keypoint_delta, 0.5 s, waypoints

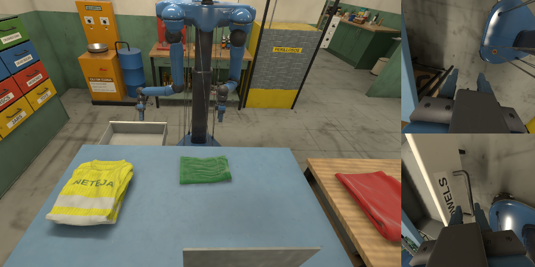R -450 944 1274, 1 87 -49, -4 49 87, 30. L 183 821 1147, 1 99 -11, -4 11 99, 46. Base. Camera 1690, 3 65 76, 100 -5 0

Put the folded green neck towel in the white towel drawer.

R505444476501514506499519569 L499490460500502511501498484 B500500500
